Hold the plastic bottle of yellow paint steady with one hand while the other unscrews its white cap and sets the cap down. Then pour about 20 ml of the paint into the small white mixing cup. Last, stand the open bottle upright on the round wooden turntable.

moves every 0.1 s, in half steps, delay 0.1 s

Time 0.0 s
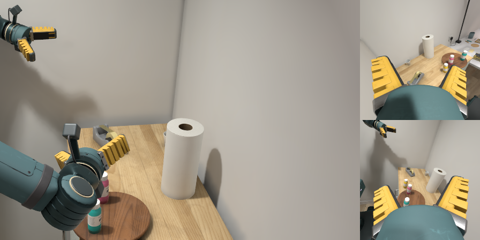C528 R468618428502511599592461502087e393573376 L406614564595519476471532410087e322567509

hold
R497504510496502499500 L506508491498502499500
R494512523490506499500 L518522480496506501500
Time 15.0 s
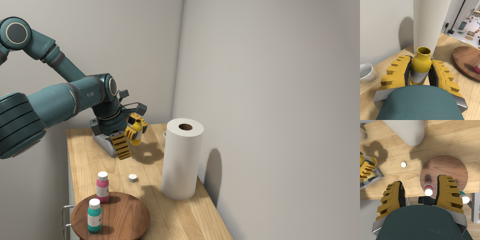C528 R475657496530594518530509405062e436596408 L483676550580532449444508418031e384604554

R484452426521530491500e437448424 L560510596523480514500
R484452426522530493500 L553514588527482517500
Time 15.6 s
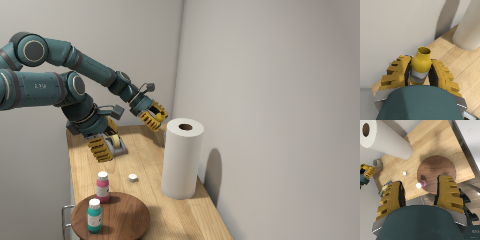C528 R469641471547584528499532405062e412578386 L501679579579558479458525413031e397612549

R495486478507508498500 L522516541524490521500
R499492489 L518512534520492518500
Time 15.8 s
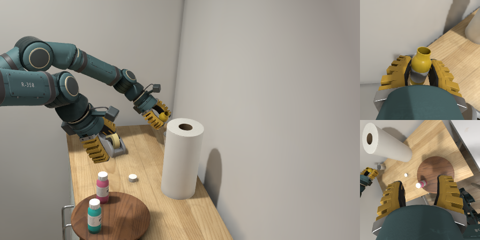C528 R468639468549582529495536407062e405575383 L503680584575565487459530414031e402615546

L512510524515494512500
R500500500500500500500 L509508515510496509500
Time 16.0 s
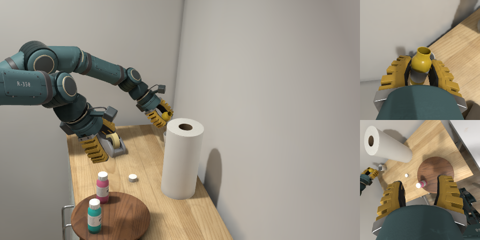C528 R468638467549582529494537407062e402575383 L505681587571570494460534415031e406618543

L506504508507498506500
hold
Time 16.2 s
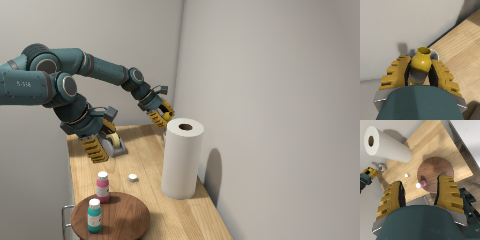C528 R468638467549582529494537407062e402574383 L506682588569572497460535415031e408620542

L499500502
hold
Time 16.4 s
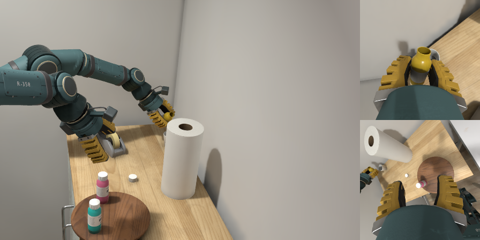C528 R468638467550582529494537407062e402574383 L506682589569573498460536416031e409621541

hold
hold
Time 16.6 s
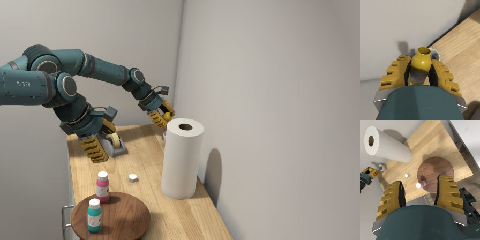C528 R468638467550582529494537407062e402574383 L506682589569573498460536416031e409621541

hold
hold
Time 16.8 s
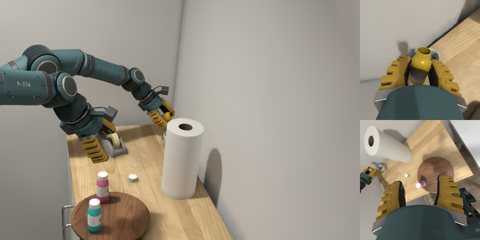C528 R468638467550582529494537407062e402574383 L506682589569572498460536416031e409621541

hold
hold
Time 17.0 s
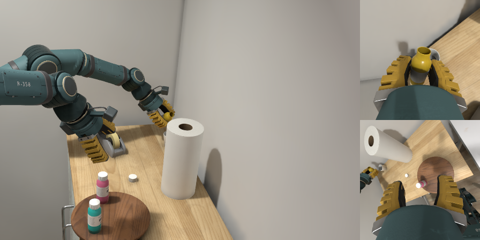C528 R468638467549582529494537407062e402574383 L506682589569572498460536416031e409621541

hold
L499504502506500508500
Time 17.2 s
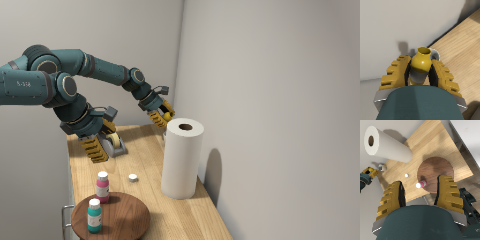C528 R468638467549582529494537407062e402574383 L506682589569572498460536416031e409621541

L497508505515500514500
L497512505522500520500
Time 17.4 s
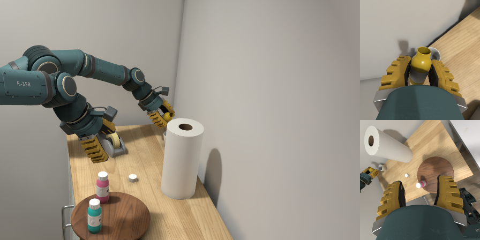C528 R468638467550582529494537407062e402574383 L506683589566575500458537417031e409621541

L496512507523500523500
L498512506525500523500
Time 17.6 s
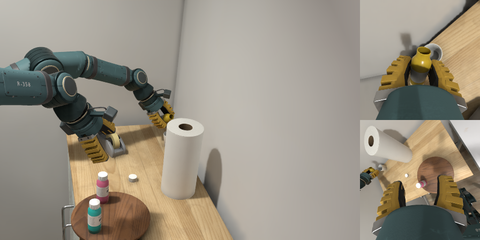C528 R468638467550582529494537407062e402574383 L506684590562578505456540419031e411621538

L498510506527500524500
L497508505526500525500
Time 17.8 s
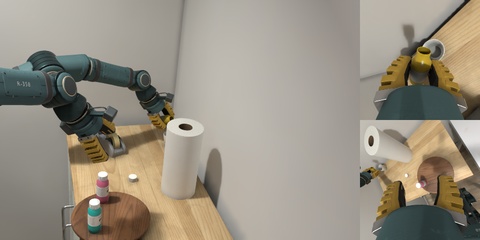C528 R468638467550582529494537407062e402574383 L505686591554583514452544424031e414623534

L499506504526498525500
L499504502525498523500
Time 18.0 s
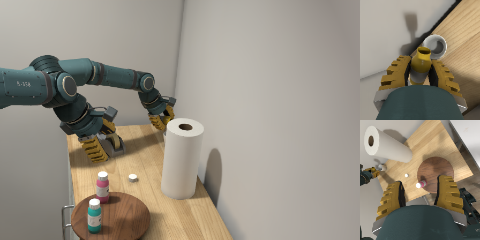C528 R468638467550582529494537407062e402574383 L505686591546586522447547429031e417625531

L499502502525500523500
L499500502523500523500
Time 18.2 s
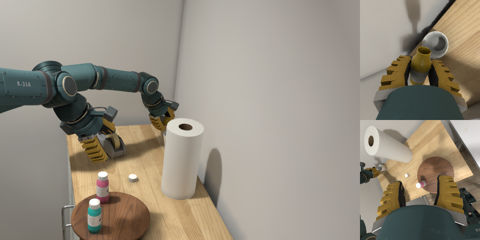C528 R468638467550582529494537407062e402574383 L505687591539587531444549433031e419627527

L500500500522500520500
L501500498517500515500
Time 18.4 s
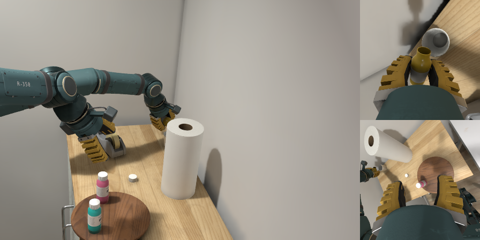C528 R468638467550582529494537407062e402574383 L505687592532587538440549437031e421630525

L501500498510500509500
hold
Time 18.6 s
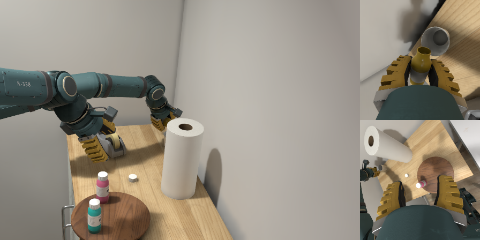C528 R468638467549582529494537407062e402574383 L505687591528586543437550440031e423633523

hold
hold
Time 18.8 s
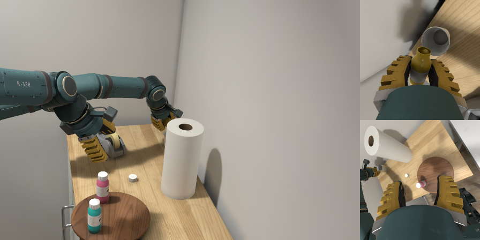C528 R468638467550582529494537407062e402574383 L505686591527586544437550441031e423633522

hold
hold
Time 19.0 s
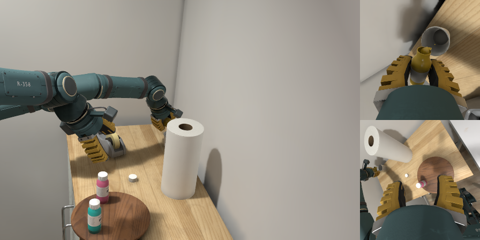C528 R468638467550582529494537407062e402574383 L505687591527586544437550441031e423633522

hold
hold
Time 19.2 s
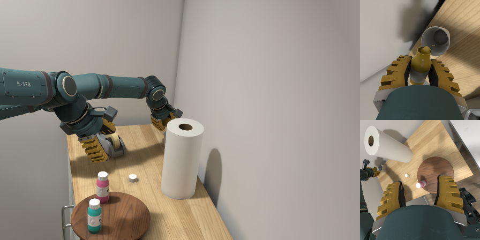C528 R468638467550582529494537407062e402574383 L505687591527586544437550441031e423633522

L500498500510500509500
L501498498517500515500
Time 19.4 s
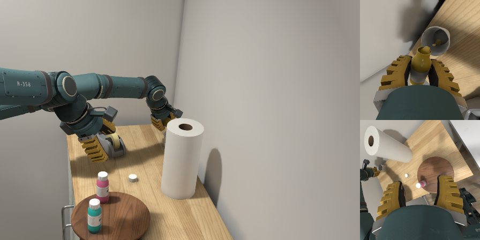C528 R468638467550582529494537407062e402574383 L505687591526586544437550441031e423633522

L503500497513500512500
L500500500
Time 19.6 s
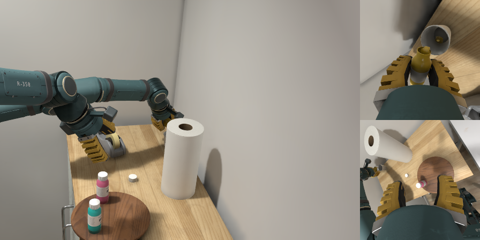C528 R468638467549582529494537407062e402574383 L505686591521584550434550444031e424636521

hold
hold
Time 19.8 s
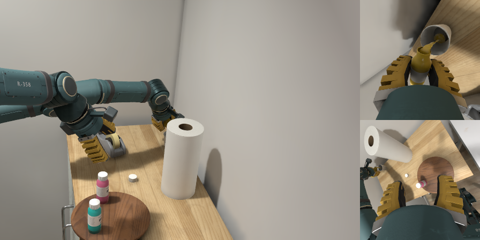C528 R468638467549582529494537407062e402574383 L505687591521584551433550445031e424637521

hold
hold
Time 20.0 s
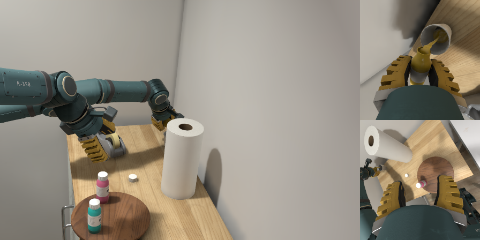C528 R468638467550582529494537407062e402574383 L505686591521584551433550445031e424637521

hold
L500498500507500506500
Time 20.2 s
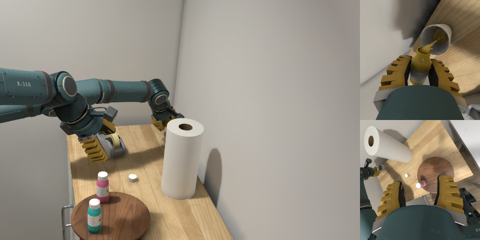C528 R468638467549582529494537407062e402574383 L505687591521584551433550445031e424637521

L500496500512500511500
L501496498
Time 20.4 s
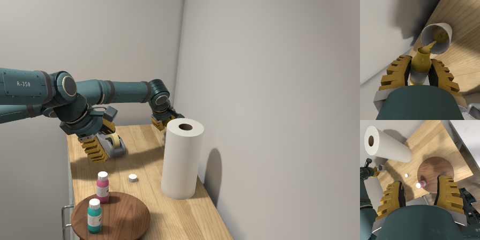C528 R468638467550582529494537407062e402574383 L505686591519583553432550446031e425637521

hold
L500498500
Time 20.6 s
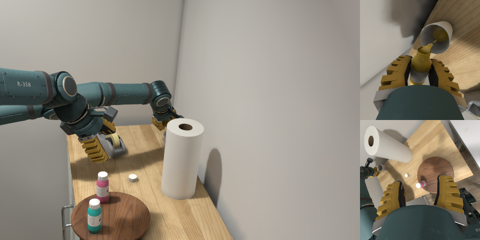C528 R468638467549582529494537407062e402574383 L505686591517582555431550447031e425639521

hold
hold
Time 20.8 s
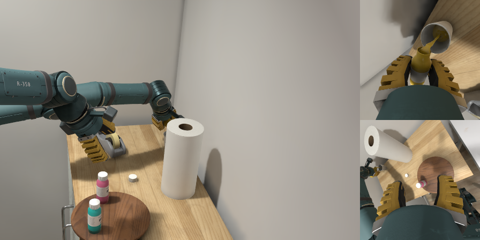C528 R468638467550582529494537407062e402574383 L505686591517582555431550447031e425639521

hold
L500500500
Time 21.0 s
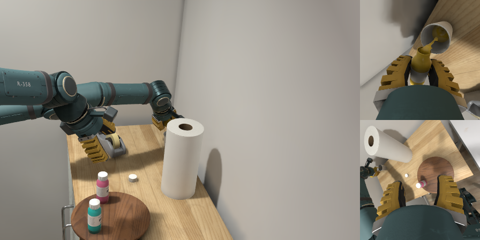C528 R468638467549582529494537407062e402574383 L505686591517582555431550447031e425639521

hold
L500498500503500503500
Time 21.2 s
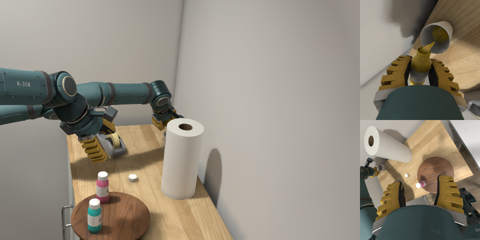C528 R468638467550582529494537407062e402574383 L505686591517582555431550447031e425639521

L500496500509500506500
L501498498507500506500
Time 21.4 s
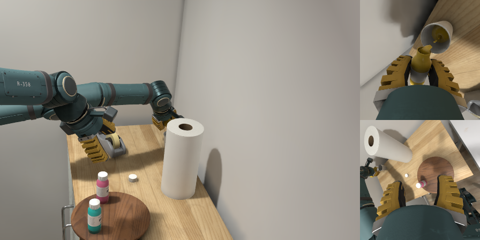C528 R468638467550582529494537407062e402574383 L505686591516581557430550448031e425639521

L501500498
hold
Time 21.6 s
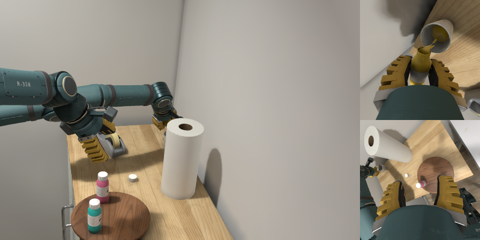C528 R468638467549582529494537407062e402574383 L505685591514580558429549449031e425641520

hold
hold
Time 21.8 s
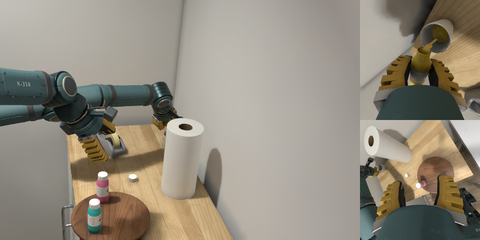C528 R468638467550582529494537407062e402574383 L505685591514580558429549449031e425641520

hold
hold
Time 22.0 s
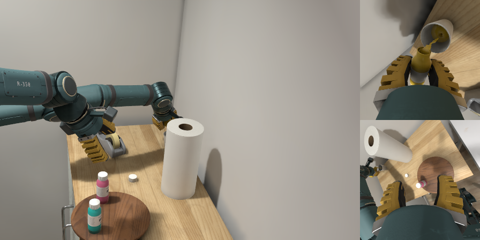C528 R468638467549582529494537407062e402574383 L505685591514580558429549449031e425641520

L499504502493500494500
L499506502485500486500
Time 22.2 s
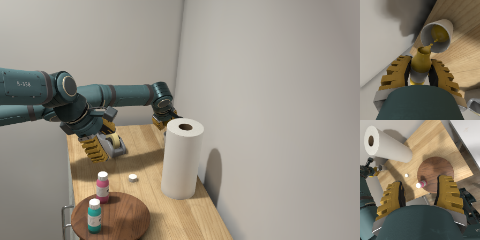C528 R468638467549582529494537407062e402574383 L505686591514580558430549449031e425641520

L498506501476500479500
L498502501473500476500
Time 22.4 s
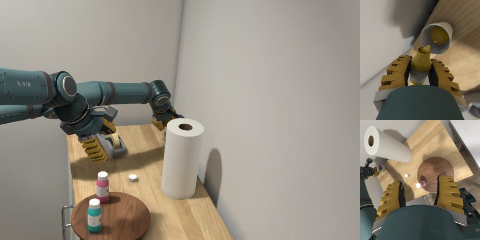C528 R468638467549582529494537407062e402574383 L505686591519583552433550446031e425638521

L499500502474500475500
L500500500474500475500
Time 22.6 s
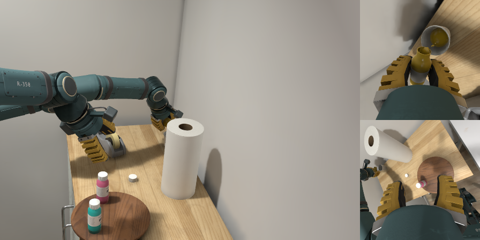C528 R468638467550582529494537407062e402574383 L505687591527586543437550440031e423634522

L501500498474500475500
L501500498474500475500
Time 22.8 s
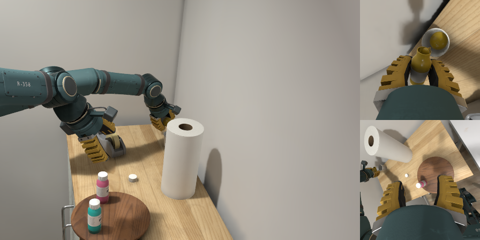C528 R468638467549582529494537407062e402574383 L505687591535587535442549435031e421630524

L500502500473502476500
L502502499475502477500
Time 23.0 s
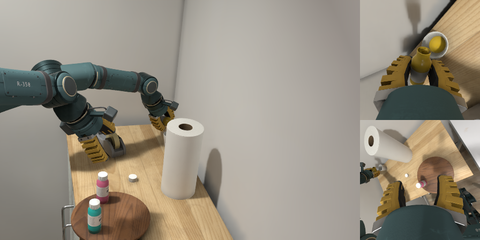C528 R468638467549582529494537407062e402574383 L505687591541587528446548431031e419627527

L502500499480500482500
L501498498487500488500
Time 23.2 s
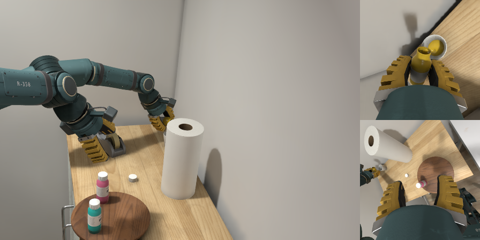C528 R468638467549582529494537407062e402574383 L505687591550585518450545426031e417625531

L501500498493500494500
hold
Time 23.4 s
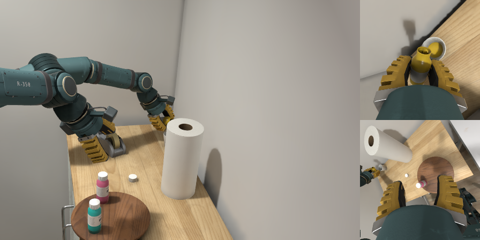C528 R468638467549582529494537407062e402574383 L505687591553584515451544425031e415624533

hold
hold
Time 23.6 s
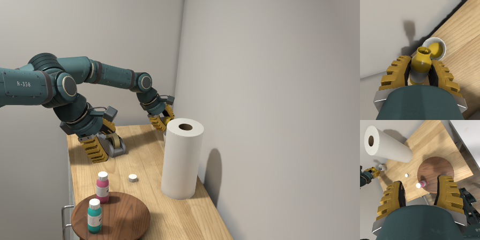C528 R468638467550582529494537407062e402574383 L505687591553583515452544424031e415624534

hold
L500500500
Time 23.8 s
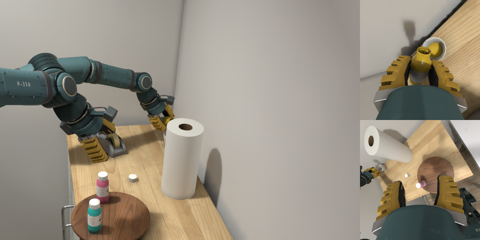C528 R468638467549582529494537407062e402574383 L505687591553583515452544424031e415624534

L500500500502500501500
L499500502507500506500
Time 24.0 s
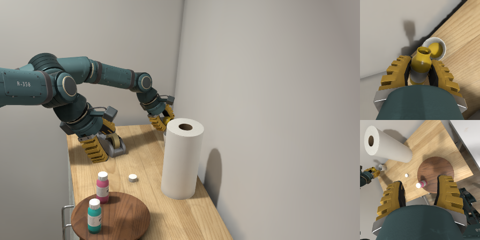C528 R468638467549582529494537407062e402574383 L505687591553583515452544424031e415624534

L498498501513500512500
L498500501518500517500
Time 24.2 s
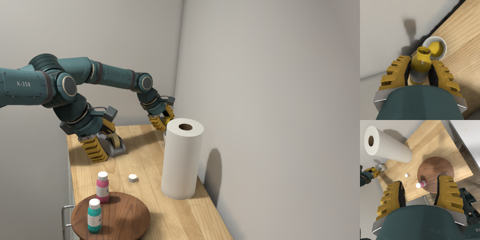C528 R468638467550582529494537407062e402574383 L505687591551584517450545426031e415624533

L498500501523500523500
L499500502525500523500
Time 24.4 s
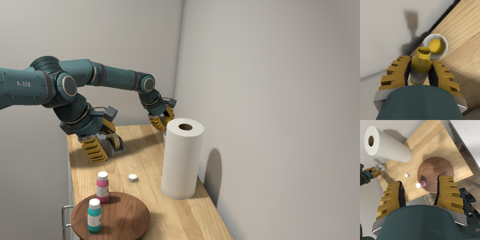C528 R468638467550582529494537407062e402574383 L505687591545586524447547429031e417625530

L500498500525500523500
L500498500525500523500
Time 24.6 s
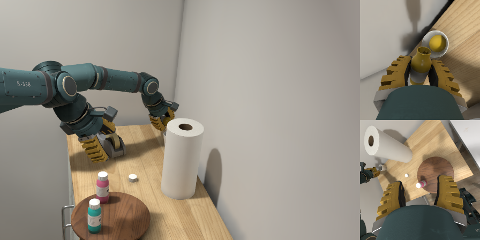C528 R468638467550582529494537407062e402574383 L505687592538587532443549434031e419627527

L501498498525500523500
L500500500523498523500
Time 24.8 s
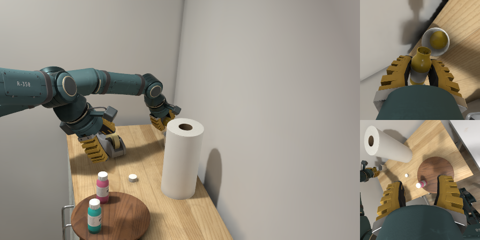C528 R468638467550582529494537407062e402574383 L505687591530587540439550439031e421630524

L502500499520498518500
L502500499515500514500
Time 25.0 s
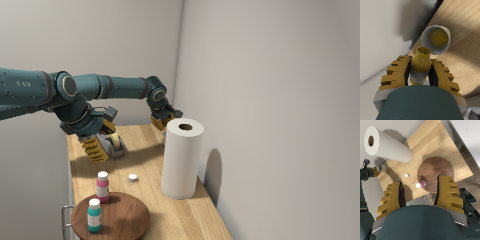C528 R468638467550582529494537407062e402574383 L505686591523585547435550442031e423634522

L500498500510500509500
L498500501
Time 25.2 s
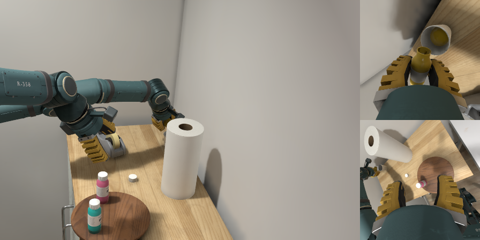C528 R468638467549582529494537407062e402574383 L505686591520583551433550445031e424637521

hold
L500500500
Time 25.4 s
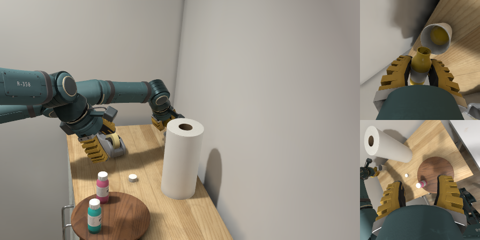C528 R468638467550582529494537407062e402574383 L505686591519583553433550446031e424637521

hold
hold
